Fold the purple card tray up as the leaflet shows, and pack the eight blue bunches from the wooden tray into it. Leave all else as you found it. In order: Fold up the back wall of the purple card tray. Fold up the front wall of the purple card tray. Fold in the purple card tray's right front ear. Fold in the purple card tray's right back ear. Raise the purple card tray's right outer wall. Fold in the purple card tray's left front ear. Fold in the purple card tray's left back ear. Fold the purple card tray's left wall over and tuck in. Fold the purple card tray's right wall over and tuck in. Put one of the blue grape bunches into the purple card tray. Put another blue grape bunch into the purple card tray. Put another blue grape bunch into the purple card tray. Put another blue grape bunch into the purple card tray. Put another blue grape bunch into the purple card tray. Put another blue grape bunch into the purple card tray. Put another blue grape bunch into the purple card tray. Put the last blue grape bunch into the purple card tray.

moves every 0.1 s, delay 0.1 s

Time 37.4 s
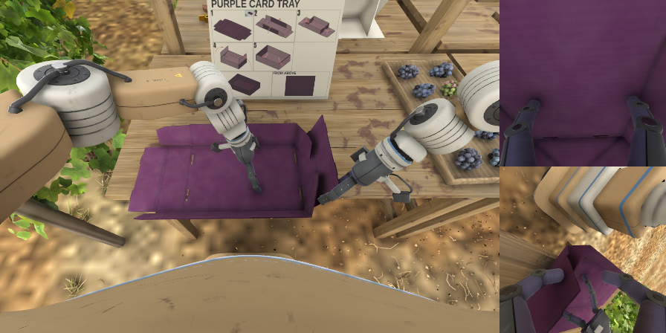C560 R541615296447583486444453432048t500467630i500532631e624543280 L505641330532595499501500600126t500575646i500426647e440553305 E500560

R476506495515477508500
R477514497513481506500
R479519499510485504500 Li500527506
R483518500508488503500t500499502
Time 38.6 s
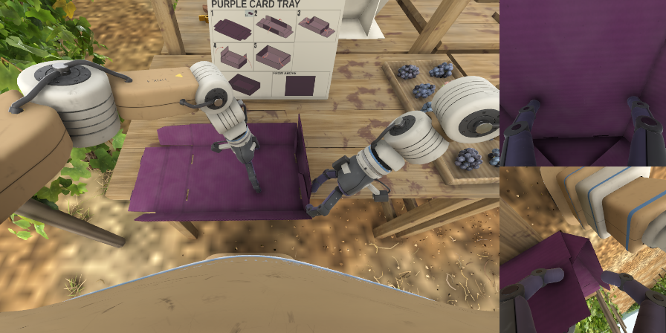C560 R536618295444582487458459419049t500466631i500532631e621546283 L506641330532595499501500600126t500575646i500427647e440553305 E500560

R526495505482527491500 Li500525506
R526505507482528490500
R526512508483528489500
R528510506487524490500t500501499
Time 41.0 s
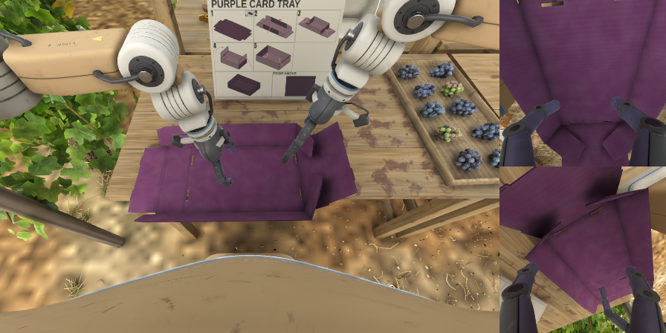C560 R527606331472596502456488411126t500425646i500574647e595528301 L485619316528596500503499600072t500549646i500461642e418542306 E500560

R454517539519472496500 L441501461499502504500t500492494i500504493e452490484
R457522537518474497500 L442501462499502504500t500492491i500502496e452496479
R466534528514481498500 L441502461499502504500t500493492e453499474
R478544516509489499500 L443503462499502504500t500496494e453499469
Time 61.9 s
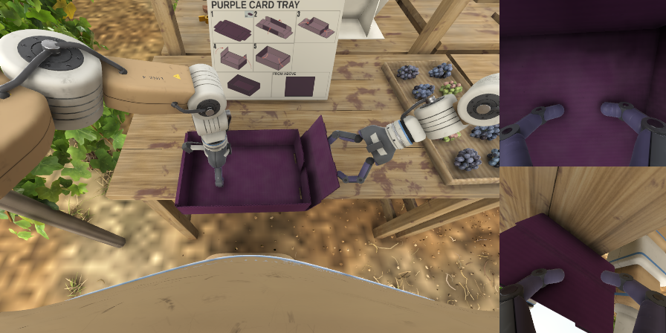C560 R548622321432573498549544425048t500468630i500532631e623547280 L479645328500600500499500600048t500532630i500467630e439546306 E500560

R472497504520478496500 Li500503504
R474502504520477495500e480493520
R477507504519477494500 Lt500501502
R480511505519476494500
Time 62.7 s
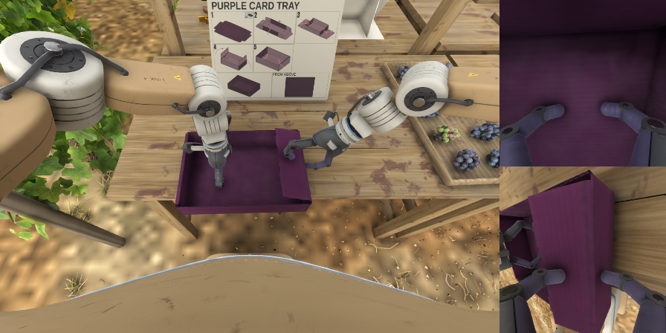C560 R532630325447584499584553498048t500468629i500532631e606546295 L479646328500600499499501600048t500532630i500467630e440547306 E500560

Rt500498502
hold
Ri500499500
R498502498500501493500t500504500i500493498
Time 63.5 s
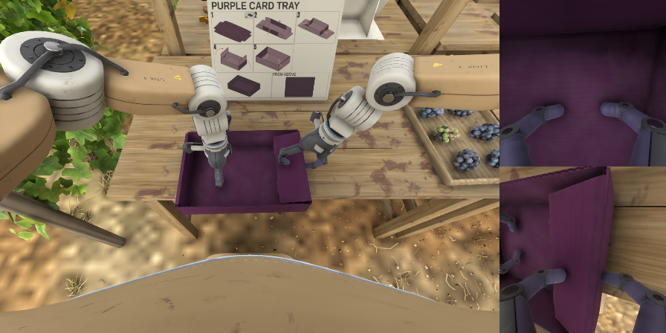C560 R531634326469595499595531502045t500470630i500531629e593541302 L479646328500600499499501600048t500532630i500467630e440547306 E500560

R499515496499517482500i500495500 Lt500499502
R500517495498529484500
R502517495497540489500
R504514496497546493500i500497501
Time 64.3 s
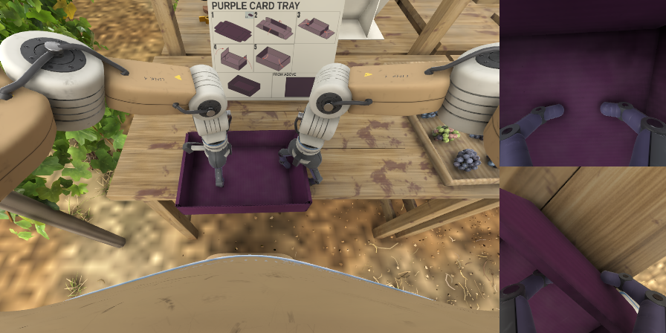C560 R535643324499600501563502422050t500467630i500534631e579550304 L479646328500600499499501600048t500531630i500467631e440546306 E500560

R506501499499529499500t500507498i500488496
R503502498499524499500t500508498i500485495
R500505498499515499500t500508498
R498508498t500508498i500485495
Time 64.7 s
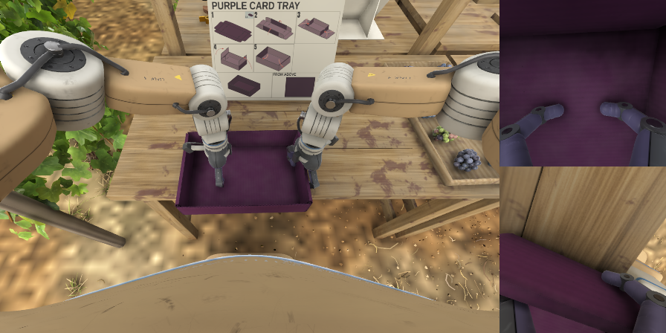C560 R537643324500600500537500407047t500468630i500533630e579551304 L479646328500600499499501600048t500531630i500467631e440546306 E500560

R497509498500505500500t500509498i500484496 Li500504503
R498509499t500509498i500484496
Rt500507499i500488498 Lt500500502
R498506499t500505500i500490499
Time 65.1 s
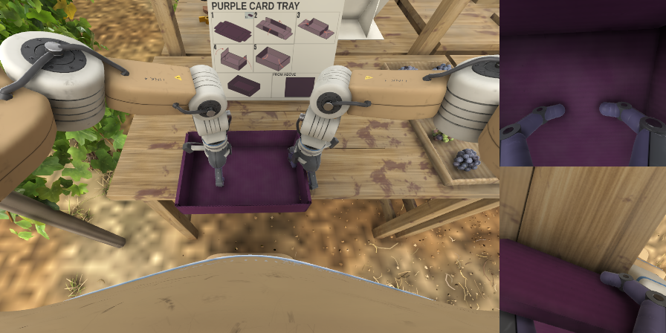C560 R537645324500600500537500407043t500471628i500531628e579552304 L479646329500600500499500600044t500530630i500469630e440547306 E500560

Rt500504500i500491500 Li500501504
Rt500503500i500492500 Lt500501502
R498502499500499501500i500493500 Li500500504
R498498499500487501500t500500501i500496501
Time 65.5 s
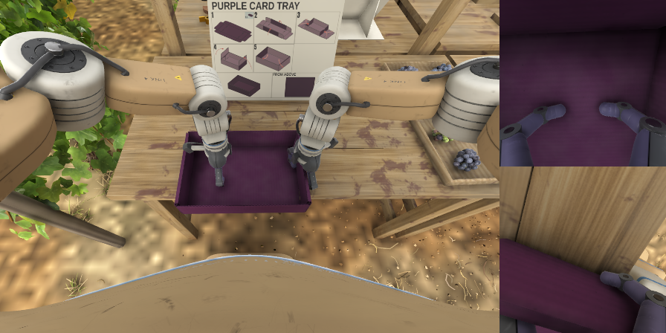C560 R537645324500600500539500408041t500472628i500530629e579552304 L479646329500600500499500600044t500530630i500469630e440547306 E500560

R498485499500482500500t500497502i500501502 Lt500502502i500499504
R499466499500488500500t500495501i500503501e502469506
R500455499i500504501e503458506
R501456499499503499500t500498500e500458503 Li500498504
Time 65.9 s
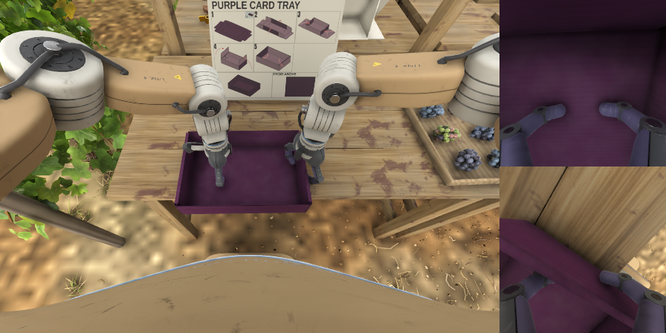C560 R536636324499600501556501417045t500468630i500531630e580545305 L479645328500600500499500600044t500530630i500469630e440546306 E500560

R501464499499512499500i500501500e499465500 Lt500502502
R500481499499523500500e499482499 Li500497504
R500493499499530500500e498490500 Lt500503502
R500496499500533500500e499495500
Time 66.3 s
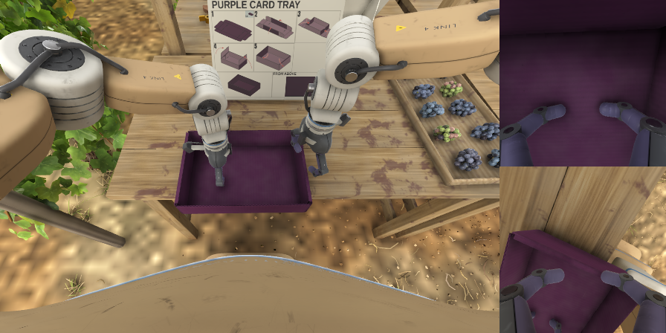C560 R536624324500600500536500407048t500467630i500532631e581531305 L479646328500600500499500600044t500530630i500469630e440546306 E500560

R500501499500527500500e500503500 Li500496504
R500509499500517500500 Li500496505
R500514499500508500500 Li500495505
R499513499
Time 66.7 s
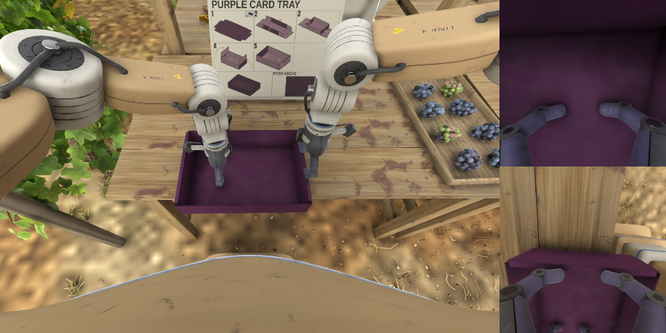C560 R536626324500600500503500400048t500467630i500532631e580531305 L479645328500600500499500600044t500530629i500469630e440546306 E500560

R500509500
Li500494505
R501507499i500499503
Rt500499503i500499504 Li500493506
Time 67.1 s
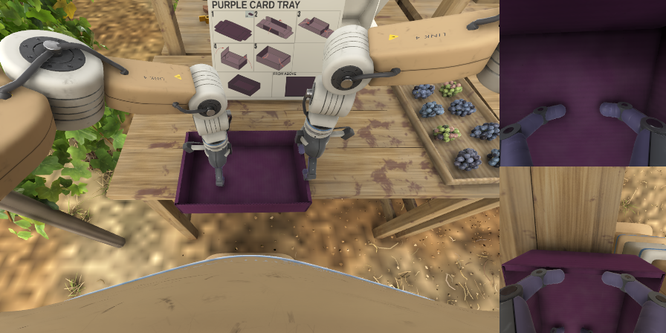C560 R536627324500600500502500400048t500468628i500533628e580533306 L479645329500600500499500600044t500531629i500470630e440546307 E500560

hold
R501501499 L499498498t500506510i500479517
R500490498500501500500t500499503i500499504 L499482498t500524519i500465518
R494485505503501497500i500499504 L498464497t500538515i500460514
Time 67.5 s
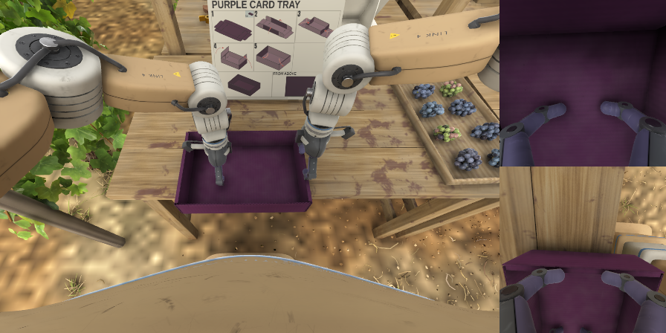C560 R536626324500600500501500400048t500468630i500532630e580533306 L479643329500600500499500600051t500535636i500468638e440545306 E500560

R484488517510500493500i500499501e466486502 L497449496t500526505i500466502
R480504521512499492500t500500499i500500499 L486441492t500509499i500493499e478457503
R487524515508499494500i500500498 L468447485t500499498i500504499e462456499
R499531510504500497500 L451456479i500507500e447464494
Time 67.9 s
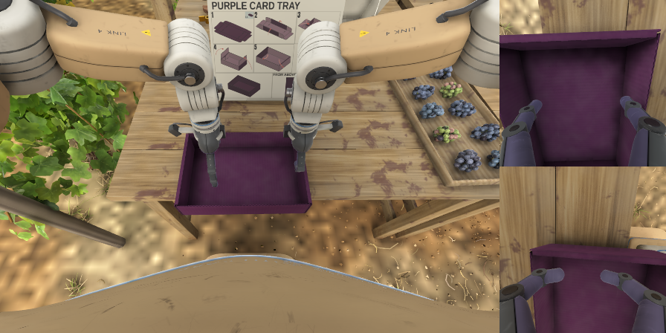C560 R531629331509599512502512401048t500467631i500532632e567533306 L473620325500600501499499600115t500564647i500433647e428527307 E500560

R512522510 L440466475e438465486
R526511511 L435472472e435468478
R541504511 L432473469e434477471
R550500511501500500500 L433474470e436484464
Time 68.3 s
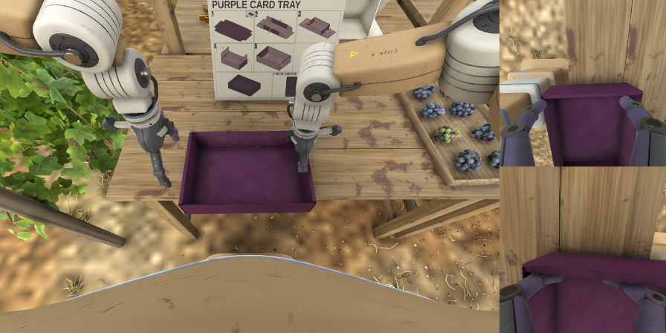C560 R538635336510599513501513401048t500467630i500532631e569536306 L450609316501600501499499600111t500564646i500437647e408516301 E500560

R555500512 L433475471e440485456
R557499512 L442478474e453485456
R557499512 L459484480e468491466
R557499512 L477491488
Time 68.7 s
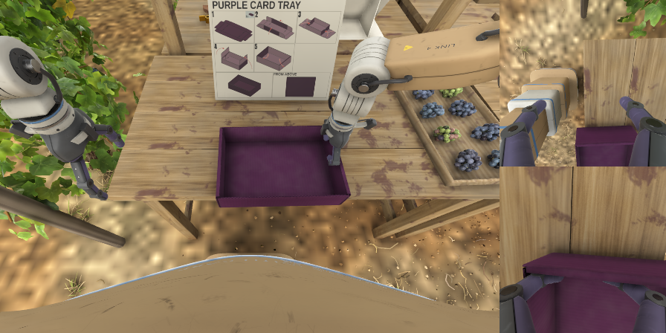C560 R565635342510599514502514401048t500467630i500532631e591534303 L423599305501600501499499600111t500564646i500437647e379509281 E500560

R557499513 L491496495
R556499513e528509489
R555499513501501500500
R556499511
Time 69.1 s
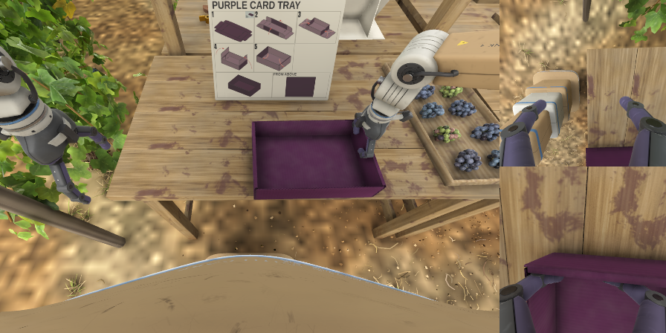C560 R586635347510599513501513401048t500467630i500532631e600535299 L420598304500600500499500600111t500564646i500437647e377509278 E500560

R555498511
R552499511
R546499510
R537498508
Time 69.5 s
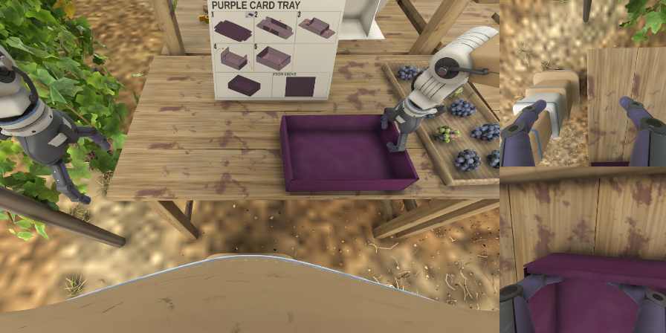C560 R609635352510599514501514401048t500467630i500532631e607537295 L420598304500600500499500600111t500564646i500437647e377509279 E500560

R525498505
R510492499
R496480493
R491466487498501501500
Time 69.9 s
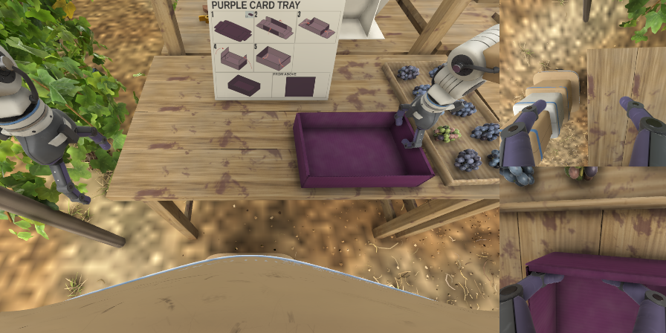C560 R617632353510598514501514401048t500467630i500532631e609536294 L420598304500600500499500600111t500564646i500437647e377509278 E500560

R496456482496501503500
R503455476493500505500
R508463467489500507500
R507475470490501507500
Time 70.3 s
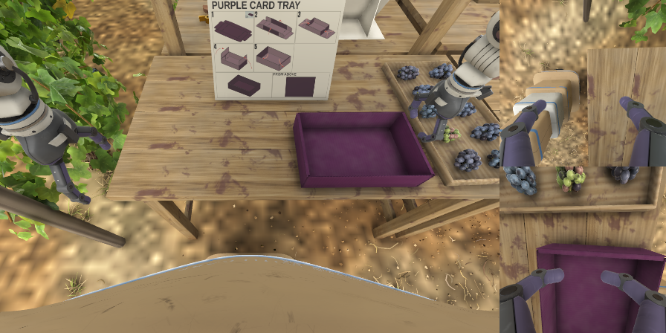C560 R617616346505600507500507400048t500467630i500532631e614527290 L420598304500600500499500600111t500564646i500437647e377509279 E500560

R503488484494501504500
hold
R499499498 L499499499
hold
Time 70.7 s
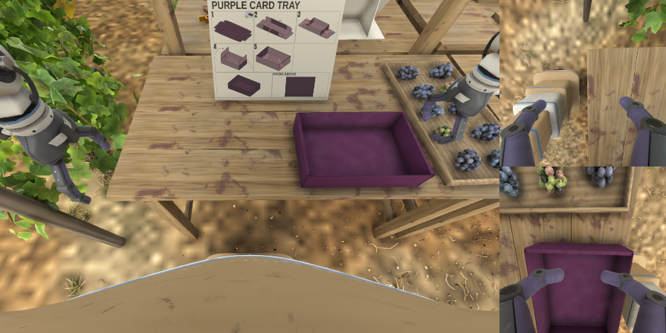C560 R618612340500600500499500400048t500467630i500532631e616524288 L420598304500600500499500600111t500564646i500437647e377509279 E500560

hold
hold
hold
R500498498 L498499499
hold
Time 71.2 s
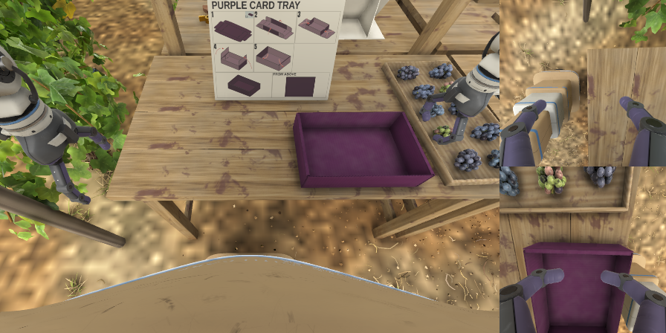C560 R618612339500600500499500400048t500467630i500532631e616524288 L420598304500600500499500600111t500564646i500437647e377509279 E500560

hold
hold
Rt500499502i500502502
Rt500491509i500511509
Rt500476515i500526515
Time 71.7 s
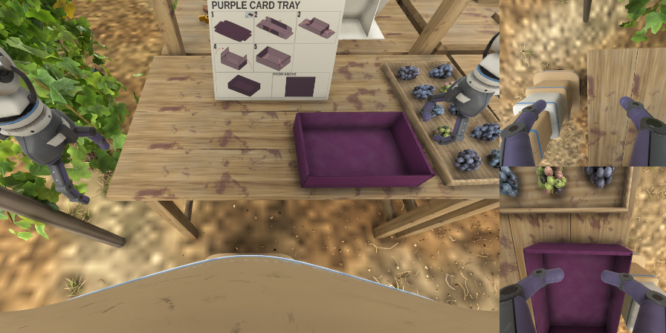C560 R618612339500600500499500400051t500466632i500533632e616523288 L419598304500600500499500600111t500564646i500437647e376509278 E500560

Rt500469513i500531513
Rt500473507i500525507
Rt500482501i500517501
Rt500491499
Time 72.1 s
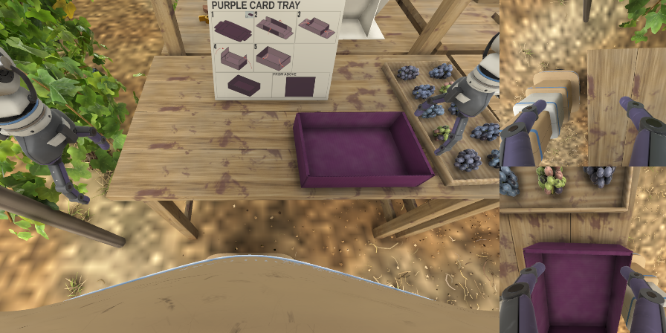C560 R618612339500600500499500400120t500432647i500568647e616523288 L419598304500600500499500600111t500564646i500437647e376509278 E500560

hold
hold
B501498500
B505491500
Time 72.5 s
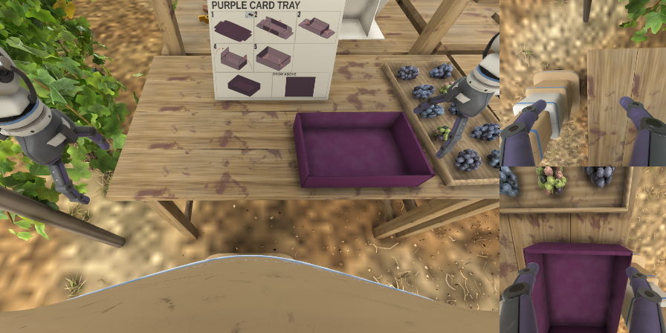C560 R619612339500600500499500400126t500426646i500574647e616523288 L419598304500600500499500600111t500564646i500437647e376509278 E500560

B512480500
B518470499
B523462499
B527455499
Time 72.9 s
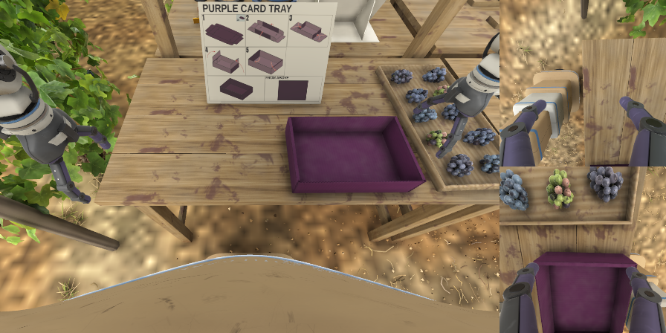C560 R619612340500600500499500400126t500425646i500574647e614524288 L420598305500600500499500600111t500564646i500437647e376509278 E500560

B530449499
B533446499
B533445499
R499498498 B534443498
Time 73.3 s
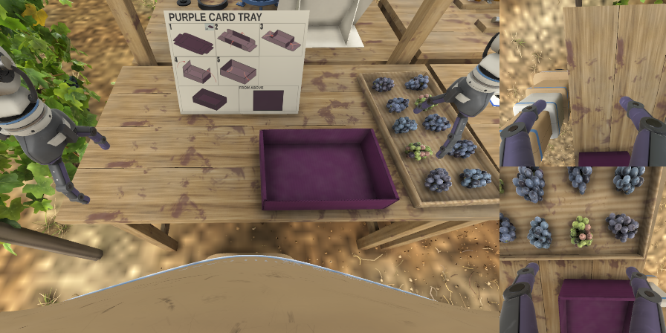C560 R619612340500600500499500400126t500425646i500574647e616524288 L419598304500600500499500600111t500564646i500437647e377509279 E500560

B531448498
B530451499
L499499498 B525458499
B521465499
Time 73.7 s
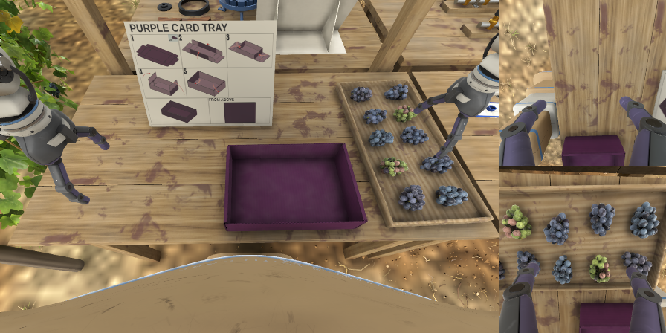C560 R618612339500600500499500400126t500425646i500574647e613523286 L419598304500600500499500600111t500564646i500437647e373509276 E500560

B515475499
B509485500
hold
hold
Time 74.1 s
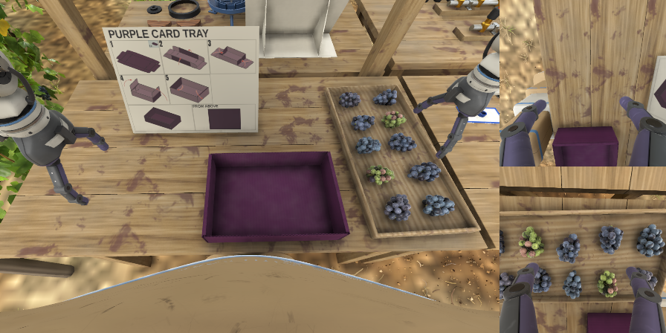C560 R618612339500600500499500400126t500425646i500574647e615523287 L418598303500600500499500600111t500564646i500437647e374510277 E500560

B500500500
E488500
E462500
E428499
